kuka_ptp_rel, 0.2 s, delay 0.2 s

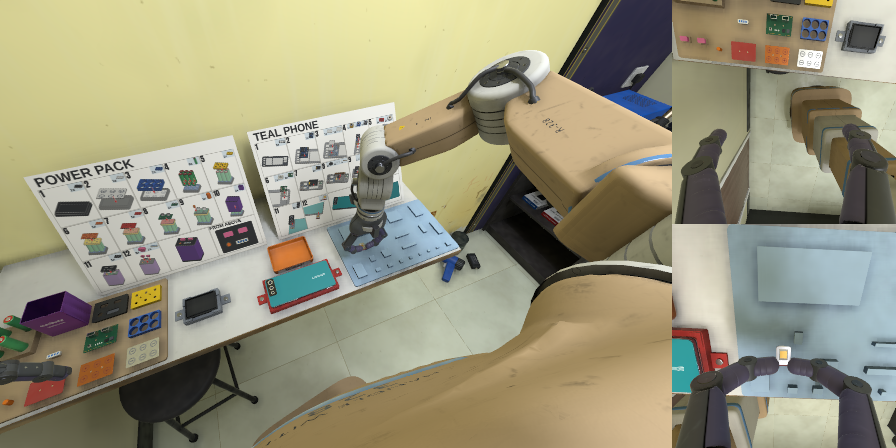R joints 91 35 -124 91 -55 -1 -117, 395 -310 33, 1 0 -100, -14 -99 0, 8, tips 0 -13 129, 0 11 130. L joints 132 43 -129 124 -67 19 -105, 329 307 236, 0 0 -100, 0 -100 0, 126, tips 0 75 146, 0 -74 147. Torso joints 553. Base. Head -30 50. Camera 85 -40 619, 55 -33 -77, -51 -86 0

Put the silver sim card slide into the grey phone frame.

R: PTP_REL {A1 -1.71, A2 -5.85, A3 2.24, A4 3.79, A5 -2.56, A6 -3.30, A7 9.82}
R: GRIP(0.0)
